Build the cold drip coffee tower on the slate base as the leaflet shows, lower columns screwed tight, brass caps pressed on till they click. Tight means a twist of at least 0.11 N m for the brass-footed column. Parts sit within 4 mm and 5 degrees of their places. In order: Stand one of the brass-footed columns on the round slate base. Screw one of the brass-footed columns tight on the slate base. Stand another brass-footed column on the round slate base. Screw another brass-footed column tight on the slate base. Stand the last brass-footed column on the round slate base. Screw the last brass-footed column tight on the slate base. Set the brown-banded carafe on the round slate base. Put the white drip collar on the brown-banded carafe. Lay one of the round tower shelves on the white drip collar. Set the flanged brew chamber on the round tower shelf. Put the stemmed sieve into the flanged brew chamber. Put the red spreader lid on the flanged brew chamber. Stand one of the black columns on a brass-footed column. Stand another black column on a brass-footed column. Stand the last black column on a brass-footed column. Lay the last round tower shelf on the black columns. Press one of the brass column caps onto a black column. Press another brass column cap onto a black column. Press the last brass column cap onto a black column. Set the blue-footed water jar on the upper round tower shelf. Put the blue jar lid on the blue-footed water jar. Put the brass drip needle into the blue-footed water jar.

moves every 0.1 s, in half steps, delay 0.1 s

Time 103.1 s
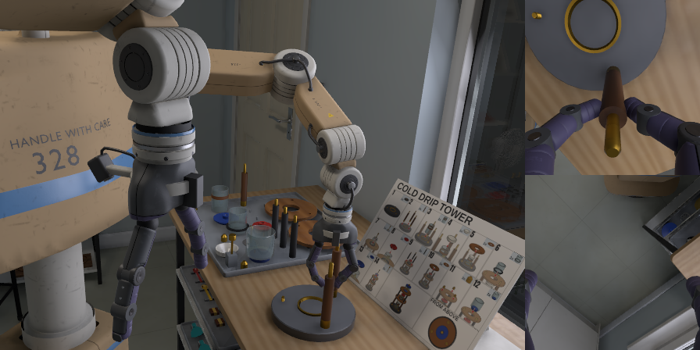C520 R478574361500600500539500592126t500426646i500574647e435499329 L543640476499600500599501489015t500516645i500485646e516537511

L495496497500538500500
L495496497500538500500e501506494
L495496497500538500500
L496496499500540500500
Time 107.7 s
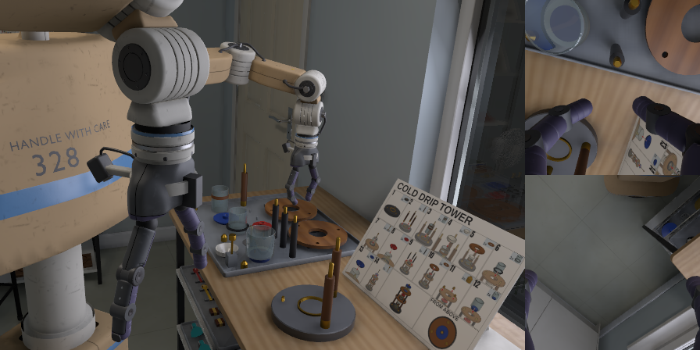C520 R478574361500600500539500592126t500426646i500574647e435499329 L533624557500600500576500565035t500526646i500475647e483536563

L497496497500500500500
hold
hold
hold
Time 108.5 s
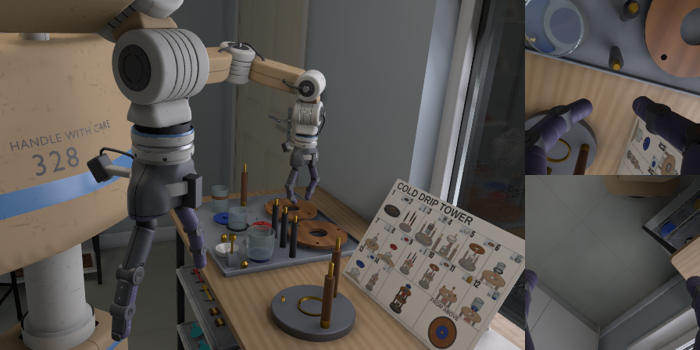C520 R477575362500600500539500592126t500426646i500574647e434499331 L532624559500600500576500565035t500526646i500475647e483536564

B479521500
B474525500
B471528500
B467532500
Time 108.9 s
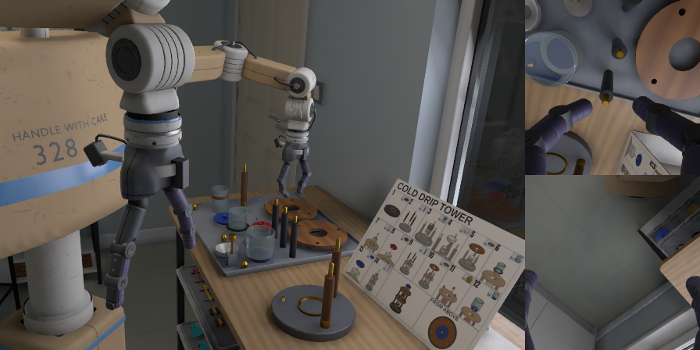C520 R472574375500600500539500592126t500426646i500574647e430499342 L527624571500600500576500565035t500526646i500475647e478536575

B464535501
B462537501
B459540500
B457541500
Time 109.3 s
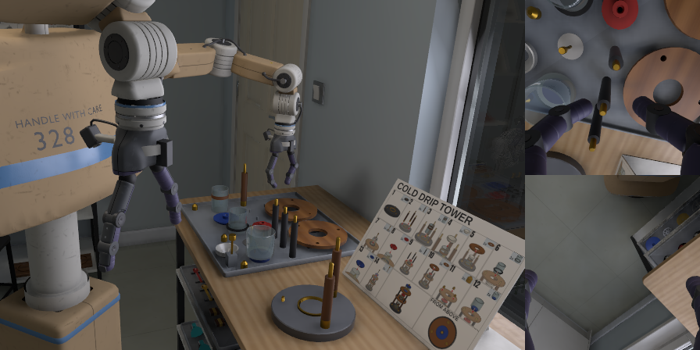C520 R463574397500600500539500592126t500426646i500574647e420499365 L518624593500600500576500565035t500526646i500475647e468536599

B456542501
B457542501
B458542500
B457542500
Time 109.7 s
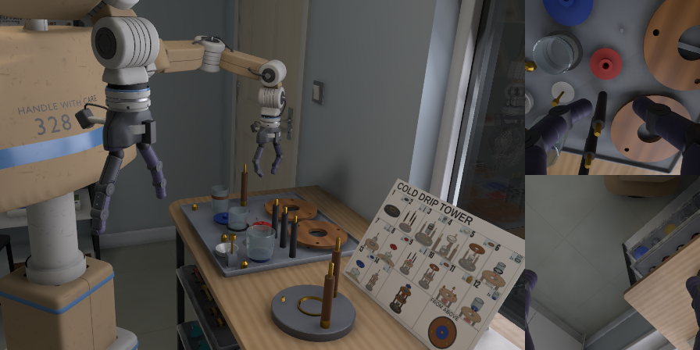C520 R453575420500600500539500592126t500426646i500574647e410499389 L508624616500600500576500565035t500526646i500475647e458536622

B460539500
B461538500
B464535501
B467531501
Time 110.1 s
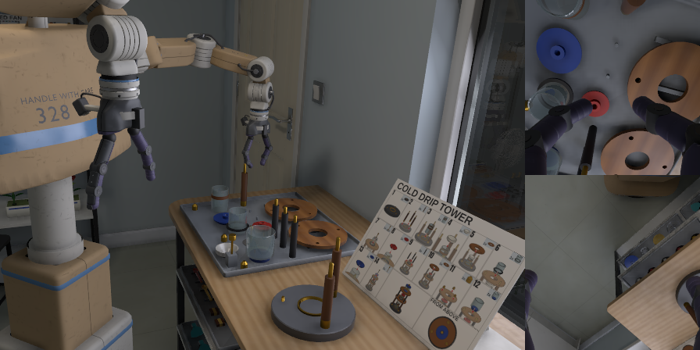C520 R445574438500600500539500592126t500426646i500574647e404499404 L500624635500600500576500565035t500526646i500475647e451536638

B470529500
B475524500
B480520500
B485515500
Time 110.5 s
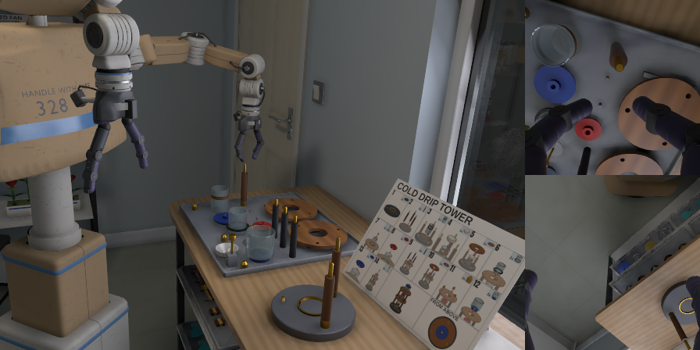C520 R439574454500600500539500592126t500426646i500574647e396499422 L493624651500600500576500566035t500526646i500475647e444536656

B489511500
B495505500
hold
hold
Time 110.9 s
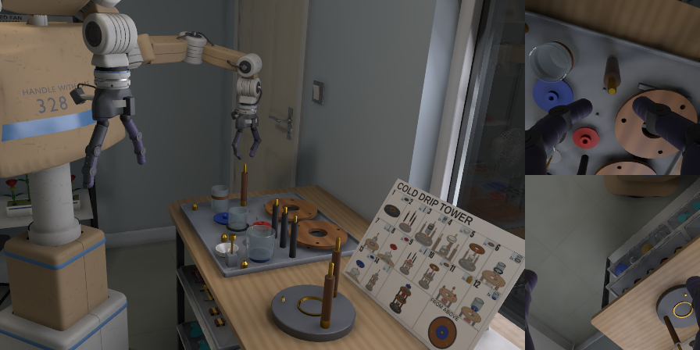C520 R437574458500600500539500592126t500426646i500574647e394499426 L491624654500600500576500566035t500526646i500475647e442536660

L494514501
L489534507
L489546507
L494548501
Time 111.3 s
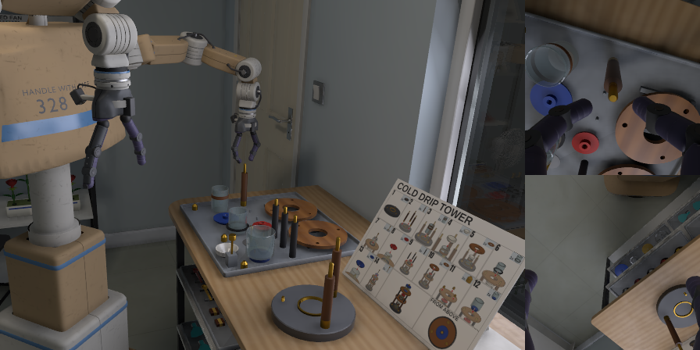C520 R437574458500600500539500592126t500426646i500574647e395499426 L491630655499600500576500566035t500526646i500475647e443537659

L498548499
L498546499
L498540499
L496534499t500493500i500507500e512518489
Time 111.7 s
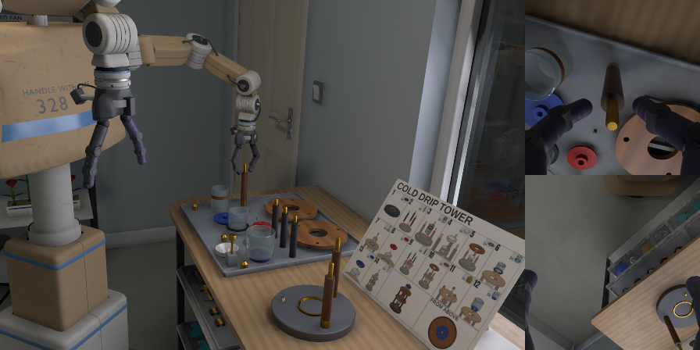C520 R437575458500600500539500592126t500426646i500574647e395499426 L491640655499600500576501565035t500526646i500475647e445539657

L498520499t500487500i500513500
Lt500487500i500513500
Lt500493497i500511496
Lt500484492i500525488
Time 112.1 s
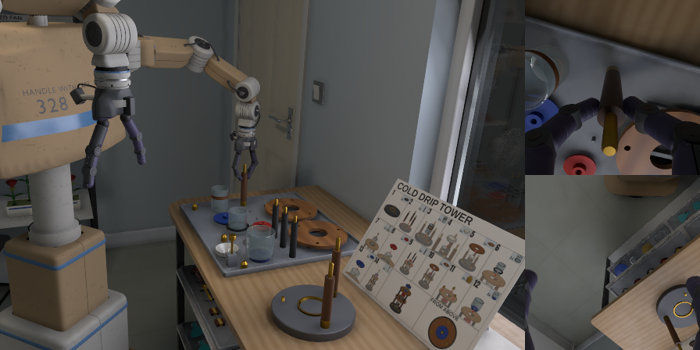C520 R437574458500600500539500592126t500426646i500574647e394499426 L491644655500600500576500565018t500516647i500482648e447541656

Lt500476486i500537478
Lt500475487i500536479
L496492499t500474486i500537477
L497468497
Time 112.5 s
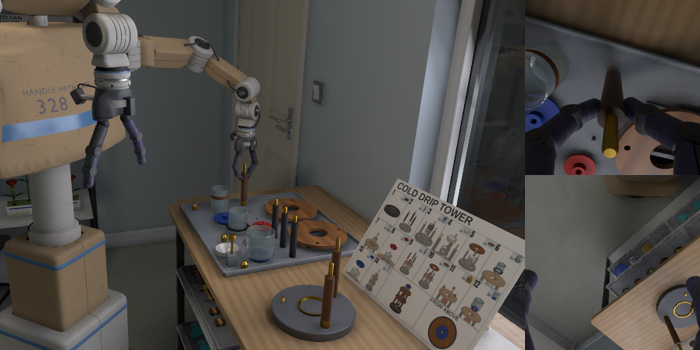C520 R437575458500600500539500592126t500426646i500574647e394499426 L491644655500600500576500565015t500515645i500484646e447541656

L498440490501496498500
L498426466500480500500
L499428436500464500500
L503444407500450502500
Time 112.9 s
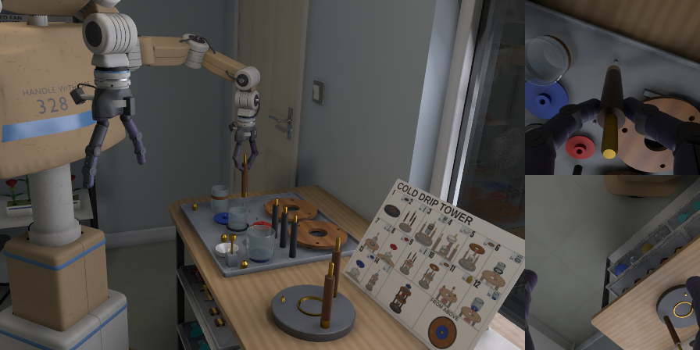C520 R437574458500600500539500592126t500426646i500574647e394499426 L491633650501600500569500572015t500515645i500484646e443539659

L505460390500442502500
L507470381500438502500
L505474380498436500500
L505474380498434500500e556482448
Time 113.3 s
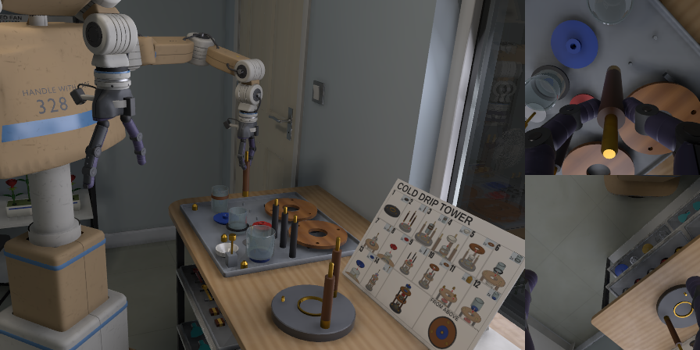C520 R437575458500600500539500592126t500426646i500574647e395499426 L493625629500600501535499594015t500515645i500484646e449537655

L503474380498434500500e559478435
L505474380498434500500e559470429
L503478382498436500500e557470419
L505478382498436500500e553468411
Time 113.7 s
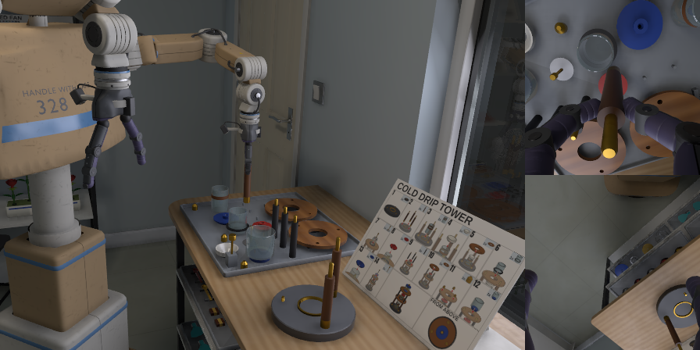C520 R437574458500600500539500592126t500426646i500574647e394499426 L494621604500600501490499599015t500515645i500484646e460532643

L505480382500434500500e549478404
L505482382500434500500e543484402
L503482382498434500500e535482395
L505482382498434500500
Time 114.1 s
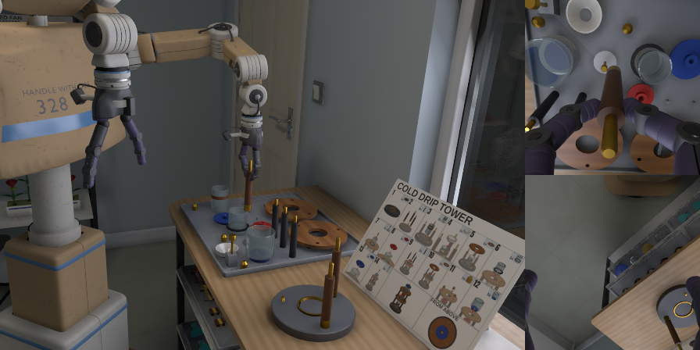C520 R437574458500600500539500592126t500426646i500574647e395499426 L496618580500600501447499585015t500515645i500484646e470527624

L504482384498436499500e520494393
L501486399500444498500e511490405
L502488421500456498500e504494423
L501490452498474500500e501498452
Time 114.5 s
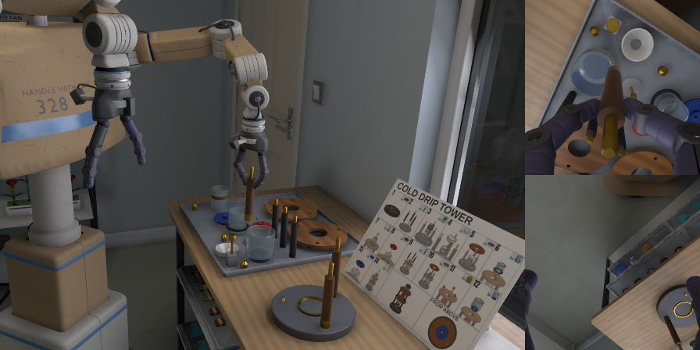C520 R437575457500600500539500592126t500426646i500574647e395499426 L498615556500600501415499552015t500515645i500484646e475524600

L498494482498490500500e501504477
hold
hold
hold
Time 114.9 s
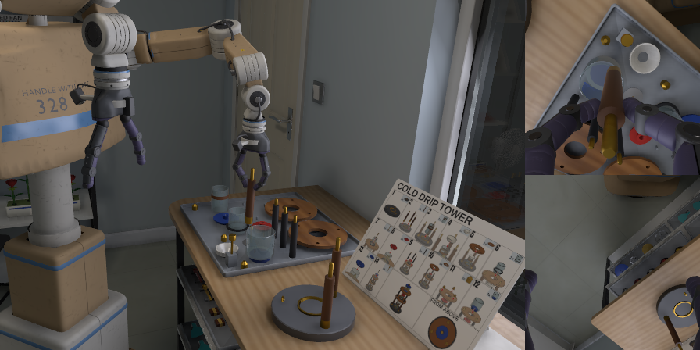C520 R437575458500600500539500592126t500426646i500574647e395499426 L498615554499600500412499548015t500515645i500484646e475524598

hold
hold
L499498502
hold
hold
